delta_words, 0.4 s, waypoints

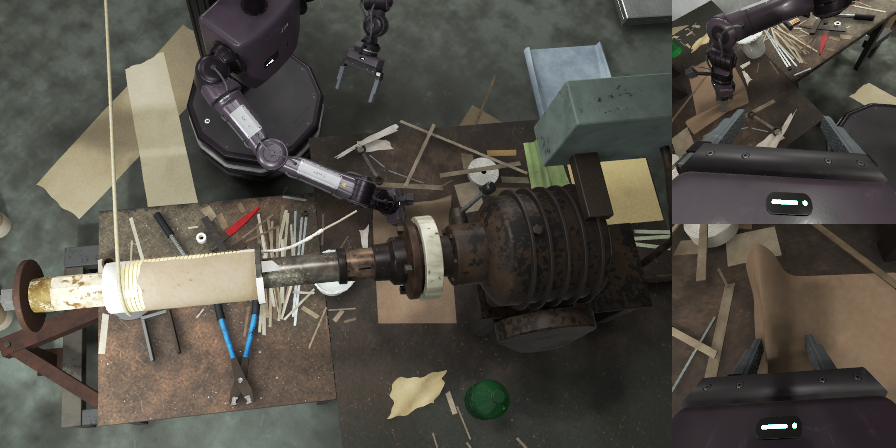R 343 2044 759, 64 77 6, 9 0 -100, 60. L 145 1805 1072, -25 65 -71, -83 24 51, 110. Camera 2060, 4 94 33, 100 -5 0

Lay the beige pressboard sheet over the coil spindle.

R left 5 down 20 near 2 tipleft 2 close 17 L right 1 down 1 near 1 tipaway 0
